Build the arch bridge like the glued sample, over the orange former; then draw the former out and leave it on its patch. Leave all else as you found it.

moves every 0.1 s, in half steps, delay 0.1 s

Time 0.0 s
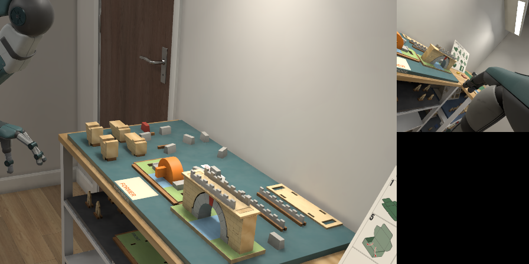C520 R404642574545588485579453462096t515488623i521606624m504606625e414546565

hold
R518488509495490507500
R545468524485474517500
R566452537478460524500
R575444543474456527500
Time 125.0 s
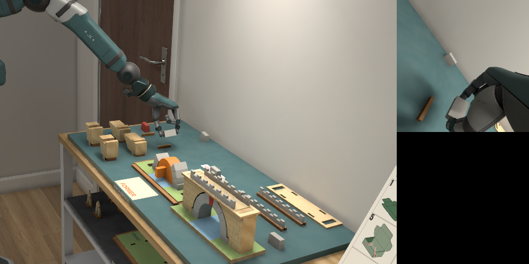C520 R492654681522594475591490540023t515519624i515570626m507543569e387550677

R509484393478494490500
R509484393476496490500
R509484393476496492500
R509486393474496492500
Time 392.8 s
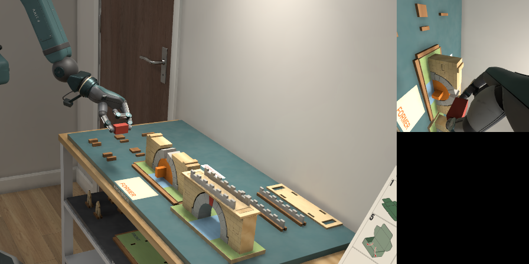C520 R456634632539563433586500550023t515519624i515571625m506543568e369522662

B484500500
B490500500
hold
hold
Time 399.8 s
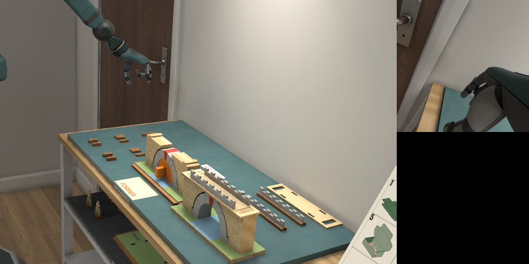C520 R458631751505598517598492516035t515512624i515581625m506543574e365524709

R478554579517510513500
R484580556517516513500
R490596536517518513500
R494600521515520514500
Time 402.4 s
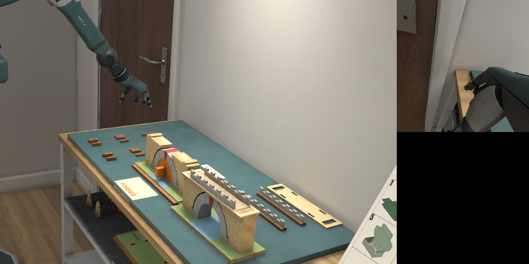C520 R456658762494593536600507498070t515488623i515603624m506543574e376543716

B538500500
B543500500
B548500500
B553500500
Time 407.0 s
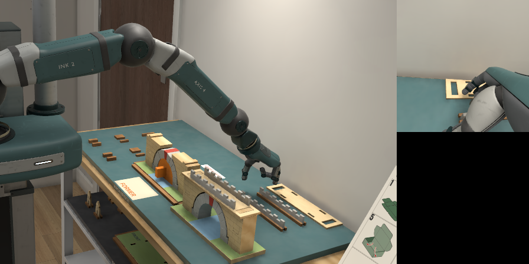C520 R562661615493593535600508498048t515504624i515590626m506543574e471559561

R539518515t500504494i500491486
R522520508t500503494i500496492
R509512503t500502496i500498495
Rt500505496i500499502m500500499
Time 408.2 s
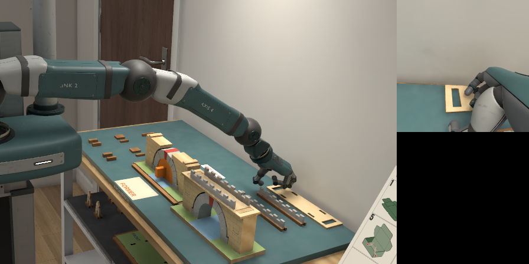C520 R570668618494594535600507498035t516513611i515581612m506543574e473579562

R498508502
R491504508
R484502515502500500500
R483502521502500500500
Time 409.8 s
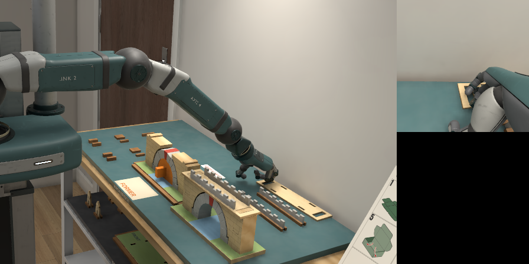C520 R559669632495590543600506499035t516513611i515582612m506544574e469574568

R482502524504500501500
R482502524504500501500i500499501
R482502524504500501500
R482502522504500501500
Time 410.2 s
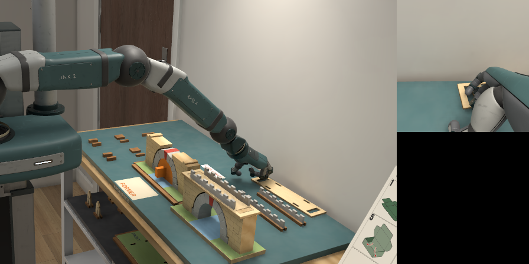C520 R555669637495589546600507498035t516513611i515581612m506544574e468573570

R480502522504500501500
R480504524504500501500
R482504524504500499500
R482504524504500499500
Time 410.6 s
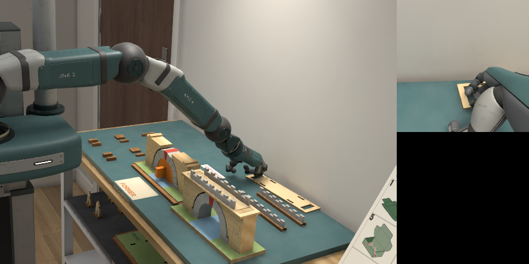C520 R552669642495587549600507499035t516512611i515581612m506544574e466572572

R480504524504500501500
R480504524504500501500
R480504524504500501500
R480504524504500501500
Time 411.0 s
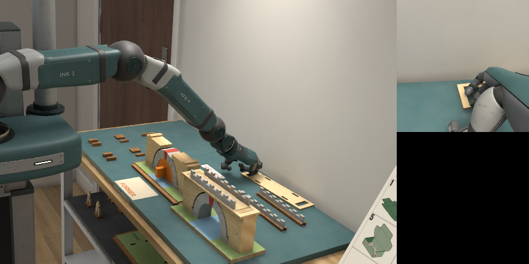C520 R548669646495585552600506499035t516512611i515581612m506544574e465571574

R480504524506500501500
R480504524506500501500
R478502526504500501500
R480504526504500501500i501500500
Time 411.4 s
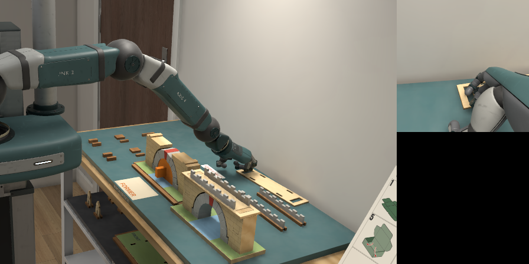C520 R545669650495583555600506499035t516512611i515581612m506544574e464571576

R480504524506500501500
R480502522506500501500
R482500522504500501500
R489494516
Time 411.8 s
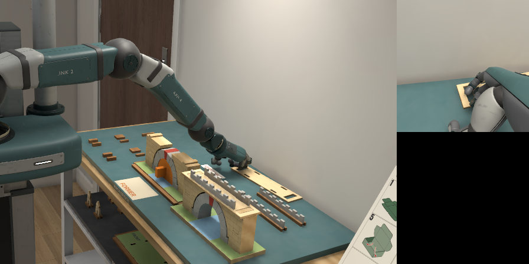C520 R541669655495581559600507499035t516512611i516582612m506544574e462571578

R495486507502500500500
R498476502i499500500
R498474500
R500484500
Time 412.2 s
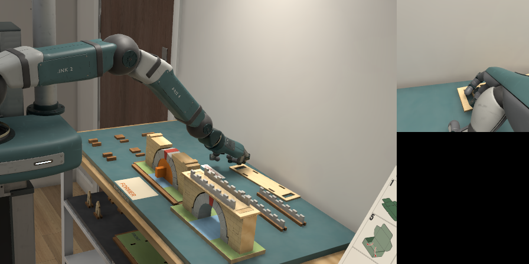C520 R540666657495580560600507499035t516512611i516581612m506544574e461569579

hold
R500500500
hold
R500498498
R507490482494498499500
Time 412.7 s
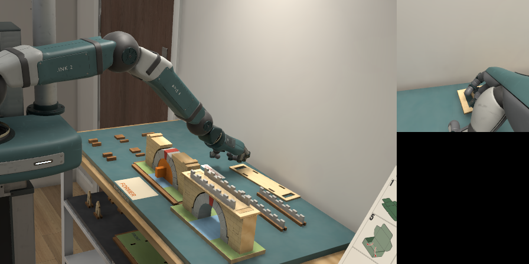C520 R540665657495580560600507499035t516512611i515581612m506544574e461567579

R514482465489494496500
R524480441482490491500
R533484421476488490500
R537486410474488490500
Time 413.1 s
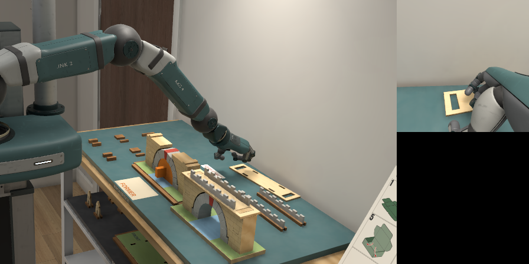C520 R544662647496586551600502504035t516512611i515581612m506544574e462562576

R537490410474486490500
R536492408472486493500
R538490408472486493500
R538492406474486492500
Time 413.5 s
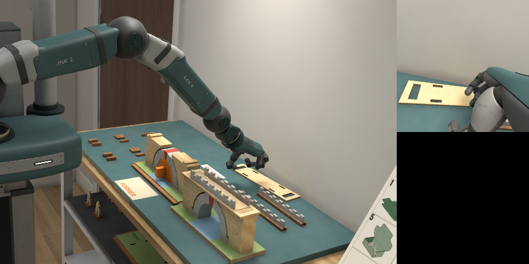C520 R552660626498595532599498514035t516512611i515581612m506544574e466556568

R538492408475484494500
R538492408473484497500
R538492408475484496500
R538494408475484496500
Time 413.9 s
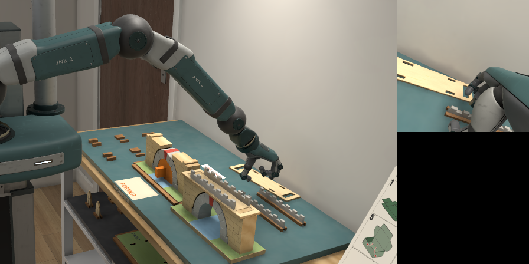C520 R560658606499599513596498526035t516512611i515581612m506544574e470554560

R534494417477486498500
R521496447487492498500
hold
hold
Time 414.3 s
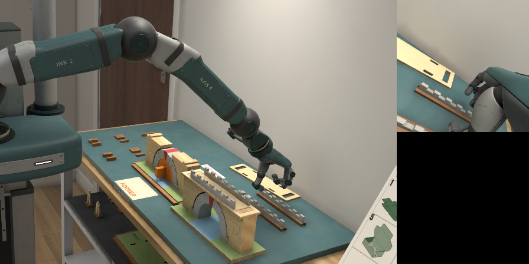C520 R566657591500600500594500534035t516512611i515581612m506544574e473553553

hold
hold
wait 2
R500500498
hold
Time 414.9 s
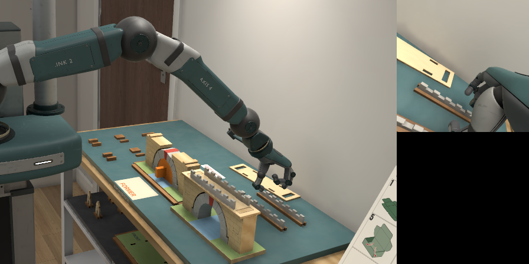C520 R566657591500600500594500534035t516512611i515581612m506544574e473553553

hold
hold
B500500505
B500500518
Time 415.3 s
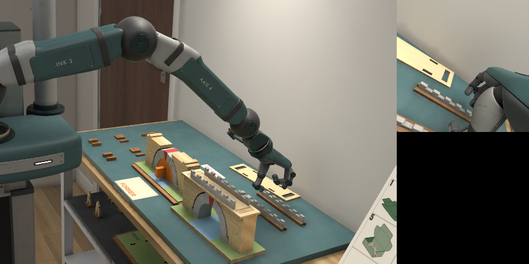C520 R566657591500600500594500534035t516512611i515581612m506544574e473553553

R498500502 B500500537
R499500504498498500500 B500500552
B500500559
R500498500500500500500 B500500558
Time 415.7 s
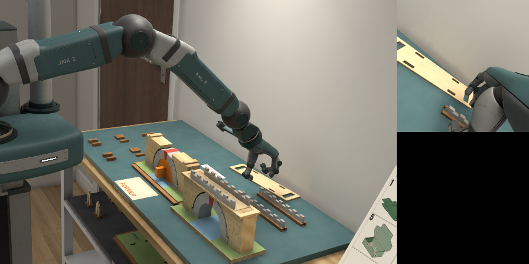C520 R558658612500600500589500546035t516512611i515581612m506544574e471554561

B500500550
B500500535
R500500498 B501500515
R501500496 B509500502
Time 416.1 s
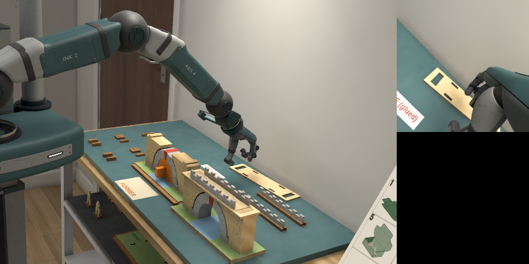C520 R547657634500600500582500557035t516512611i515581612m506544574e466554573

B522500498
B533500499
B533500500
B521500500
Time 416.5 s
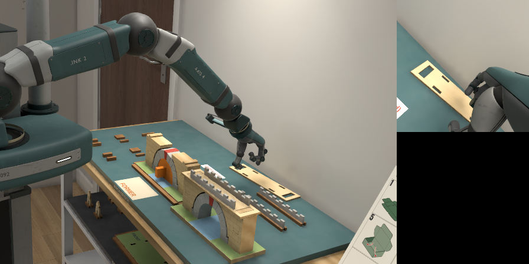C520 R555658626500600500582500557035t516512611i515581612m506544574e472554567

hold
hold
hold
hold
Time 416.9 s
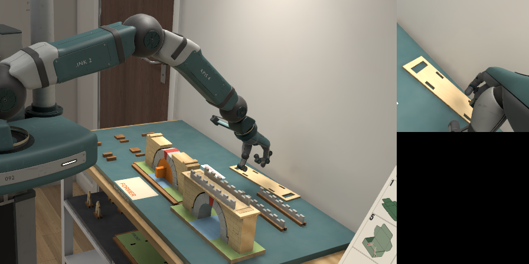C520 R556657624500600500582500557035t516512611i515581612m506544574e476554564

hold
hold
hold
hold
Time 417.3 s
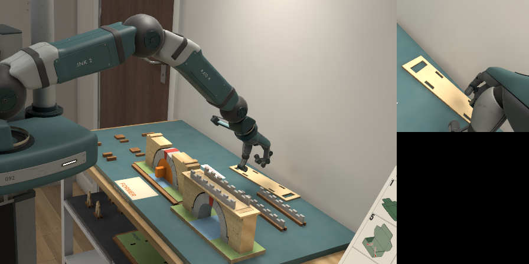C520 R556657624500600500582500557035t516512611i515581612m506544574e476554564

R518508519
R535518538500498500500
R538524542
R533522535
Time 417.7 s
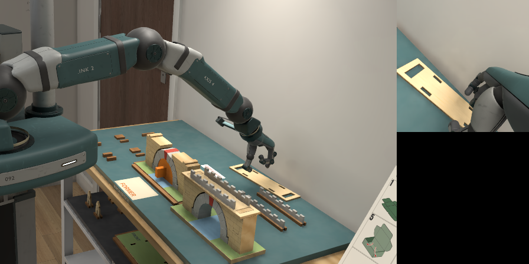C520 R561660629500600499582501558035t516512611i515581612m506544574e477561565

R518520521
R508522511
R503514504
hold
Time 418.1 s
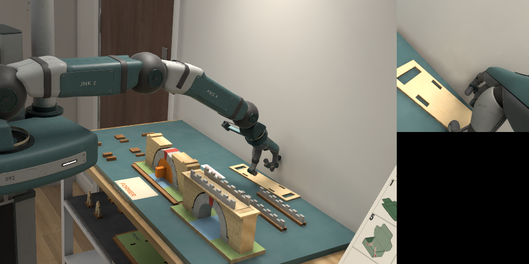C520 R565665633500600500582500558035t516512611i515581612m506544574e478576567

R500498500500500500500
hold
hold
hold
hold
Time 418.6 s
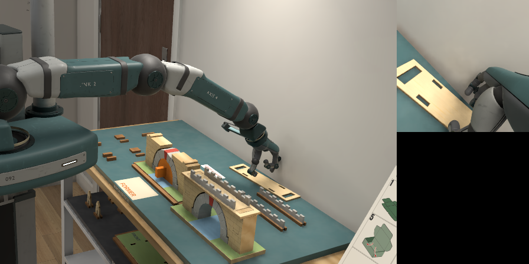C520 R565665633500600500582500558035t516512611i515581612m506544574e478577567

hold
R502498500
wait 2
R500510500
R500522500
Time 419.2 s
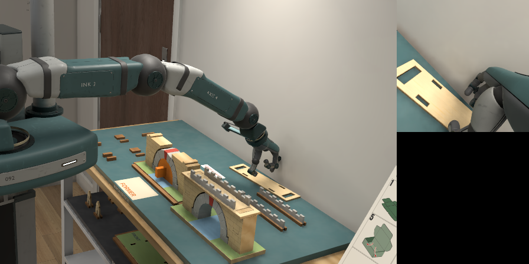C520 R565665633500600500582500558035t516512611i515581612m506544574e478577567

R500526500500500500500i500501500
R500524500
R500518500
R500516500i500502500
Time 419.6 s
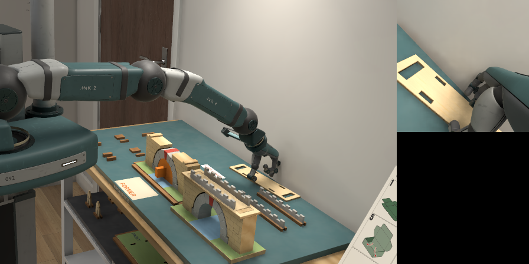C520 R565669633500600500581500558035t516512611i515581612m506544574e478581567

R500510500
R500508500
Ri501496495
Ri501495495
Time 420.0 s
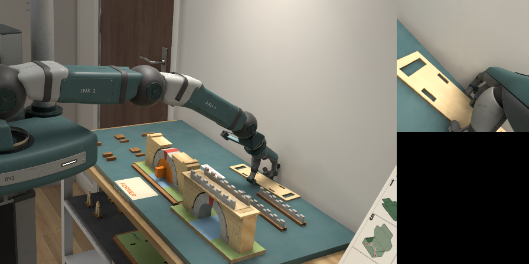C520 R565671633501600500581499558035t515512611i515581612m506544574e478584567

Ri501498498
Rt500503500i500501502
Rt500505500i500499502m500500497
hold
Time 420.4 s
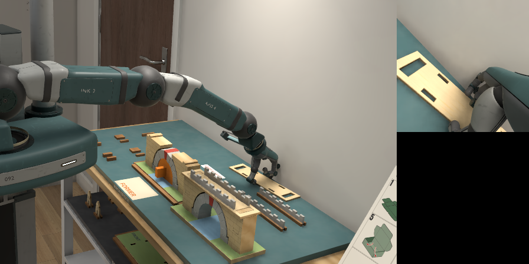C520 R565671633501600500581499558034t515512611i516578610m506544574e478584567

Rt500505499i500497500m500500497
Ri500497499m500500497
hold
Rm500500497
R500504498
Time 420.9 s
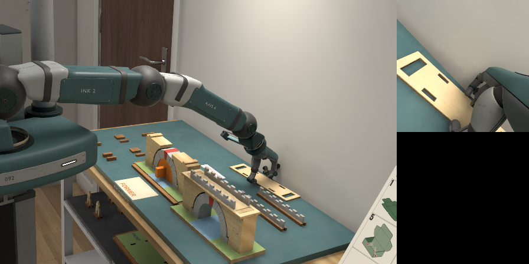C520 R565671633501600501581499558033t515514610i515579611m506544570e478584567

hold
R500502500
hold
R500500498
hold
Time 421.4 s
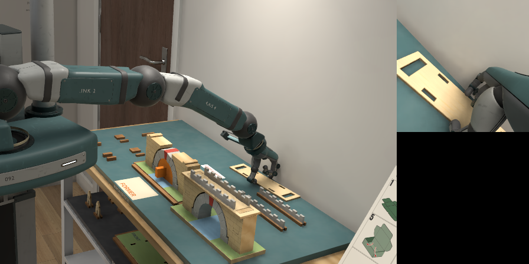C520 R565671633501600500581499558032t515514610i515579611m506544568e478584567

R500500500
R500498500
Rt501505499i501496499m500501498
R500498500
R500496500t501507499i501495499m500500497
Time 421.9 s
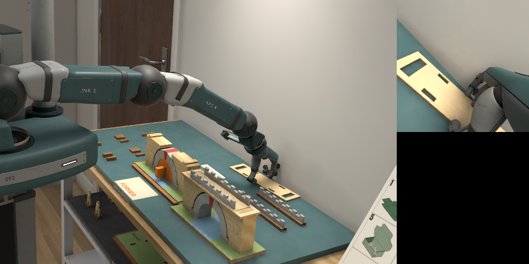C520 R565671633500600500581500558033t516514610i515579611m506544567e478583567

Rt500507499m500500497
R500496500
R500496500
R500496500
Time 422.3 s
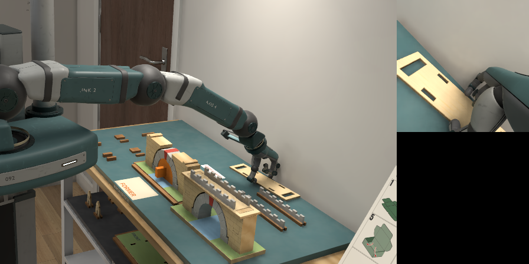C520 R565671633500600500582500558033t516514610i516579611m506544564e478583567

hold
hold
hold
R497480496
R492462489
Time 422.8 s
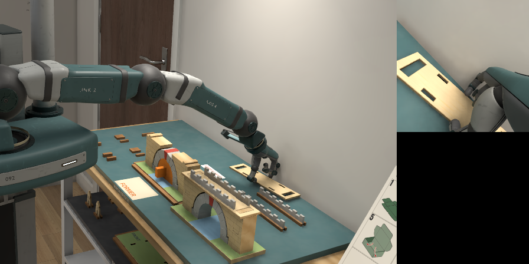C520 R565671633500600500582500558033t516514610i516579611m506545563e478583567

R477450472
R459442453500502500500
R447436440
R441438433498504502500
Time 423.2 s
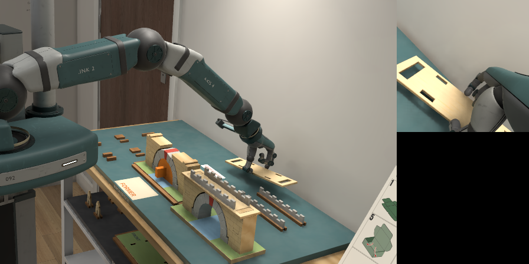C520 R559659626501600500582499557033t516514610i516579611m506545563e477561565

R441440431498504502500
R443440431498504502500
R443438431498504502500
R441438431498504502500
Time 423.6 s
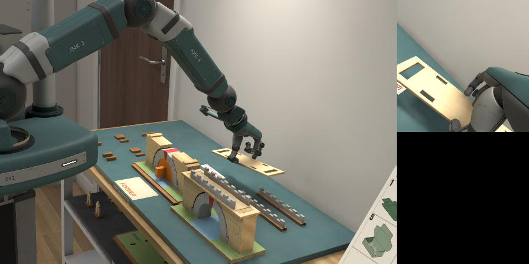C520 R546645612501600500584499555033t516514610i516579611m506544563e471536558

R441438431498504502500
R443440431500506500500
R443442433500506502500
R449446440498504502500
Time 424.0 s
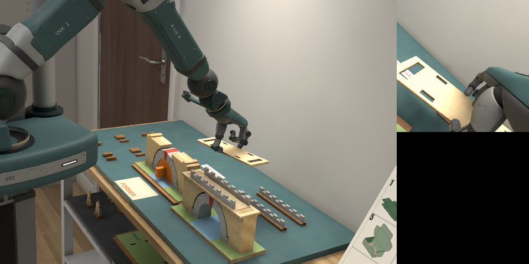C520 R534632597501600501586499552033t516514610i516579611m506544563e460518549

R469466463
R491488485
hold
hold
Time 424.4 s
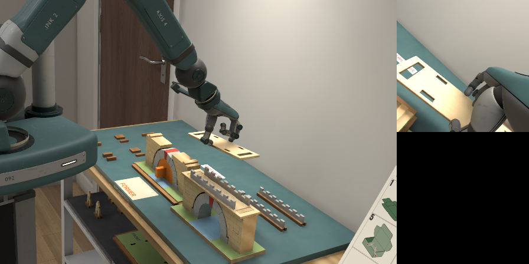C520 R528626590501600500586500550032t516514610i516579611m506544563e452509543

B499500500
B492500500
B480500500
B465500500
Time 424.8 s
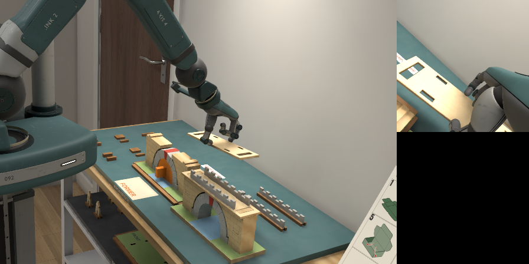C520 R527626592500600500586500550032t516514610i516579611m506544563e452510543

B453500500
B446500500
B442500501
R500500498 B442500501
